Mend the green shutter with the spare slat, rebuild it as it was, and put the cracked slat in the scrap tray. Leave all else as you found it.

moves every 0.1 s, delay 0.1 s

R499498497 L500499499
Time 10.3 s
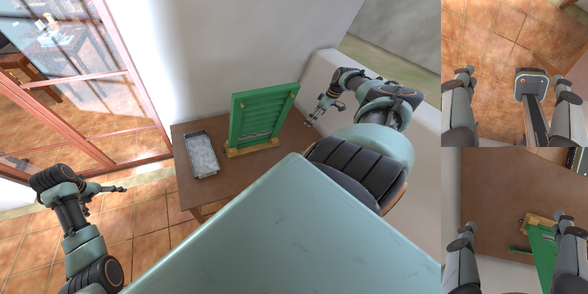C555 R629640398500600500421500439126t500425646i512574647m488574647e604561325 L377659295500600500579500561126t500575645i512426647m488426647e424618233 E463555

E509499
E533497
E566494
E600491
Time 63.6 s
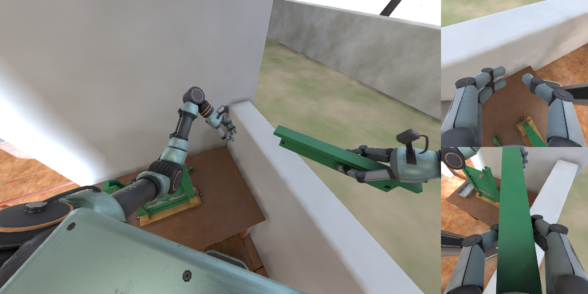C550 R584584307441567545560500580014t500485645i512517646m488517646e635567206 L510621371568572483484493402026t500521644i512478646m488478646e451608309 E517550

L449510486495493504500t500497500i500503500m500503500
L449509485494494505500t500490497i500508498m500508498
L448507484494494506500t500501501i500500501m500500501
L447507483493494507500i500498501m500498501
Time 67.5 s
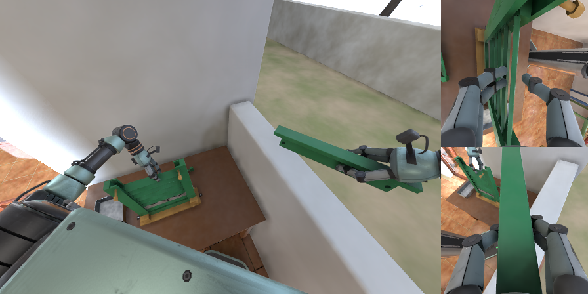C550 R585584307441567545560500580014t500485645i512517646m488517646e635568207 L425654337535588469534457417024t500521646i512480646m488480647e384597278 E517550

Lt500495500i500505500m500505500
Lt500495500i500505500m500505500
Lt500495500i500505500m500505500
Lt500495500i500505500m500505500
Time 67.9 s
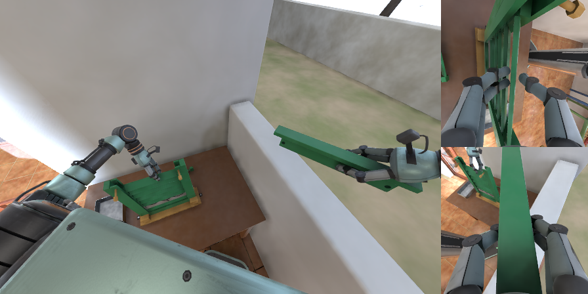C550 R585584307441567545560500580014t500485645i512517646m488517646e635568207 L425654337535588469534457417013t500515646i512486647m488485647e384597278 E517550

Lt500495500i500505500m500505500
Lt500495500i500501500m500501500
Lt500492496i500506497m500506497
Lt500485491i500512494m500512494
Lt500479487i500518491m500518491
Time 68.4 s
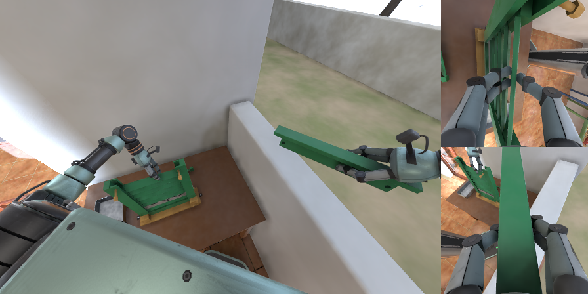C550 R585584307441567545560500580014t500485645i512517646m488517646e635568207 L425654337535588469534457417004t500510646i512489647m488489647e384597278 E517550

Li500517492m500517492
L500496499t500481490
L500489499
L499478499
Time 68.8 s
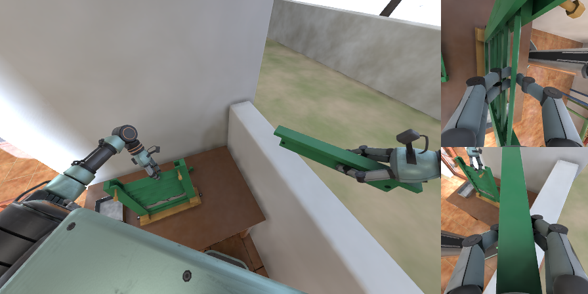C550 R585584307441567545560500580014t500485645i512517646m488517646e635567207 L425654337535588469534457417002t500509644i512490646m488490646e384597278 E517550

L499467499
L499459498
L500455498
L500462498
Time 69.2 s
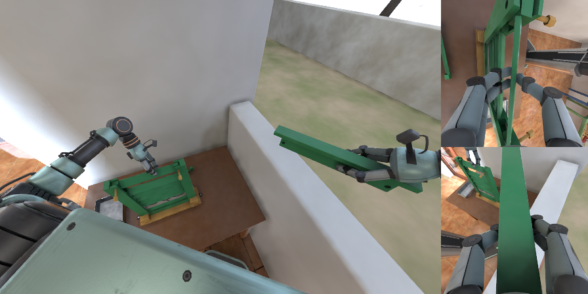C550 R585584307441567545560500580014t500485645i512517646m488517646e635568207 L425642337535588469534457417002t500509645i512490646m488490646e378588280 E517550

L500471499
L499482499
hold
Rt500518492i500481491 L499498498
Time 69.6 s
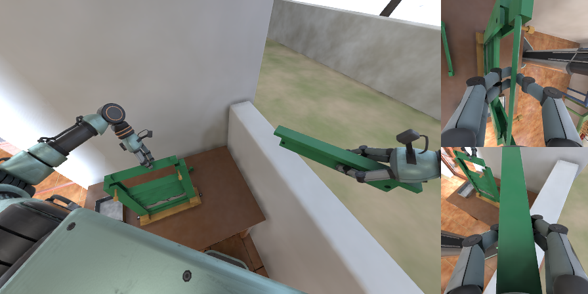C550 R585584307441567545560500580014t500485645i512517646m488517646e635568207 L425629337535588469534457417002t500509645i512490646m488490646e373576282 E517550

hold
hold
L500499498
L501499497
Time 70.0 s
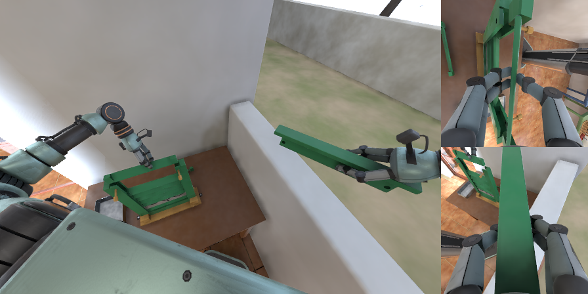C550 R585584307441567545560500580014t500485645i512516646m488516646e635568207 L425629337535588469534457417002t500509645i512490646m488490646e373576282 E517550

L507497491499501501500
L514495482498501501500
L523494469496502501500
L529496459495503502500
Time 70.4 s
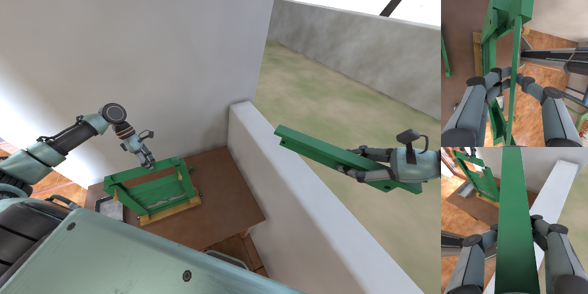C550 R585584307441567545560500580014t500485645i512516646m488516646e635567206 L428628334534588467534456417002t500509645i512490646m488490646e373575281 E517550

L530505454496503502500
L525517454497502502500
L516529457497502502500
L509538461
